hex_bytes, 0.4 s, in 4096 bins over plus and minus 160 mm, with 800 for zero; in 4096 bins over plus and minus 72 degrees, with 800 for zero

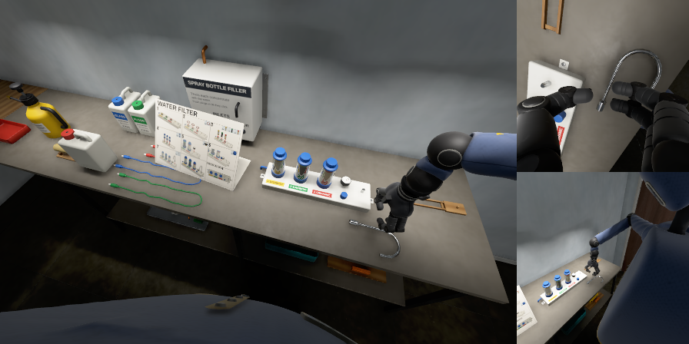R 441 741 367, 4 100 9, 1 9 -100, 27, tips 0 -27 159, 15 23 160, -15 23 160. Base. Camera 830, 0 80 61, 100 1 0

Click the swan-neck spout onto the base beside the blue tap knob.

8A58DB807800807670D968007FF8088008077FA8007FE7F7800800800
